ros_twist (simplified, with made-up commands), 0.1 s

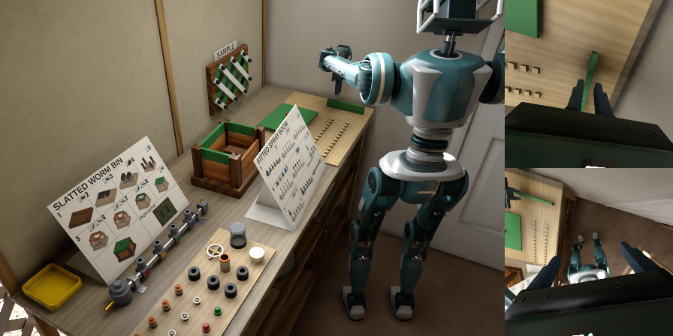R 404 -104 1332, 0 0 -100, 0 -100 0, 110. L 612 211 957, 0 0 -100, 87 -49 0, 20. Base. Camera -1241 632 1835, 80 1 -59, 1 -100 -1

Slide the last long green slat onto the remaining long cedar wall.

right_twist: {linear: {x: 0.000, y: 0.000, z: 0.000}, angular: {x: 0.00, y: 0.00, z: 0.00}}
right_gripper: {position: 0.110}
left_twist: {linear: {x: 0.001, y: 0.003, z: -0.052}, angular: {x: 0.00, y: 0.00, z: 0.00}}
left_gripper: {position: 0.020}
cmd_vel: {linear: {x: 0.000, y: 0.000}, angular: {z: 0.00}}
